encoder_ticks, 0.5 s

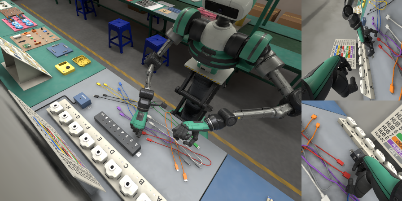R joints 49 14 -46 75 29 -64 17, 609 -28 16, -1 0 -100, 92 39 -1, 13, tips 17 27 106, 17 67 108, 6 43 74, -10 41 66, -21 39 60. L joints 61 65 -67 109 52 -21 -22, 599 189 163, 73 5 -68, -32 90 -28, 11, tips 17 -29 106, 18 -65 107, 6 -44 74, -10 -40 66, -22 -39 60. Torso joints 275. Base. Camera 952 289 796, -53 -42 -74, -67 74 6
2607,2205,1528,2898,2378,1319,2239,13,17,27,106,17,67,108,6,43,74,-10,41,66,-21,39,60,2745,2785,1291,3283,2635,1814,1795,11,17,-29,106,18,-65,107,6,-44,74,-10,-40,66,-22,-39,60,275,0,0,2048

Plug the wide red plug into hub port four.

2592,2198,1522,2867,2369,1357,2232,13,17,28,106,17,67,108,6,43,75,-10,41,66,-21,39,60,2746,2785,1290,3281,2636,1814,1793,11,18,-29,106,18,-65,107,6,-44,74,-10,-40,66,-21,-39,60,275,0,0,2048
